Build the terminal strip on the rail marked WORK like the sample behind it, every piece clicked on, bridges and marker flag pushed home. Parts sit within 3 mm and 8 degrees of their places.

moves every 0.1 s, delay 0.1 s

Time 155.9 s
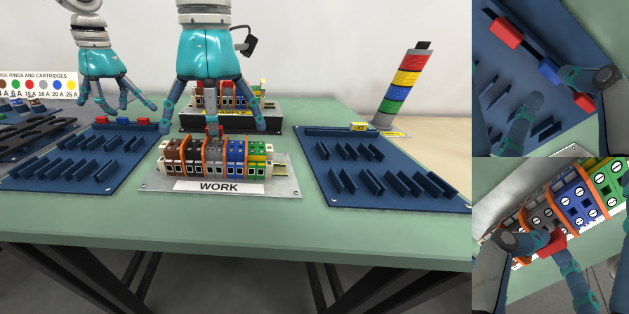C536 R494530314500600500509500400006t500490622i576500622m500510622r424500622e560453290 L431535355495600500507500600022t500518623i591500613m500483623r408500613e392467298 E507536

R500501500 L500504499
R499504500500499500500 L500509499
R499506500 L499511499
R500506499 L500510499t500497500i505500496m500504500r495500496
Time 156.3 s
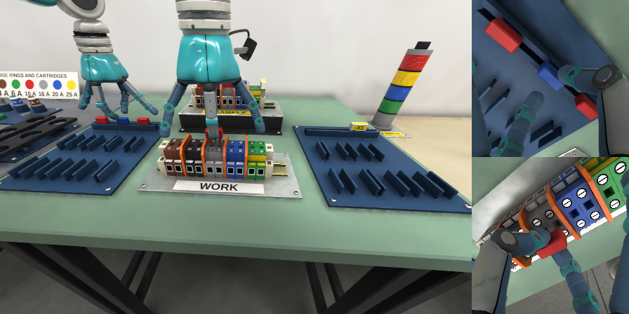C536 R494532314500600500510500401006t500490622i576500622m500510622r424500622e560455290 L431539355494600500507500600022t500518623i591500613m500483623r408500613e392469298 E507536

R500506499 L500507499t500496500m500505500
R500507499 L500504499t500496500m500505500
R500508499 L500502499t500496500m500505500
R500508499 Lt500496500m500505500
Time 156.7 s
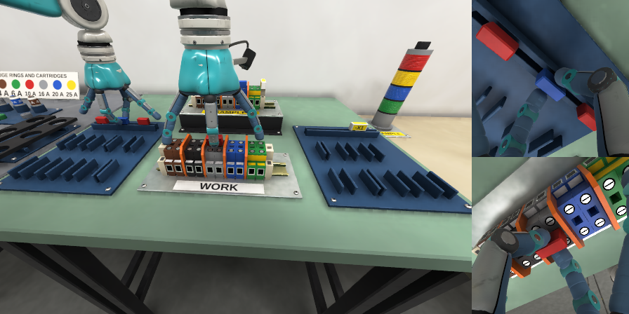C536 R494535314500600500510500401006t500490622i576500622m500510622r424500622e559456290 L431542355495600500508500600014t500514623i595500609m500487623r405500609e393470299 E507536

R499503499 Lt500496500m500505500
R499499499t500516490m500478486r501500500 L499498500t500499500m500506499
Rt500518488m500477484 L499495500t500491495i499500501m500514492r501500501
Rm500476484 L499489500t500482488i497500503m500526480r503500503
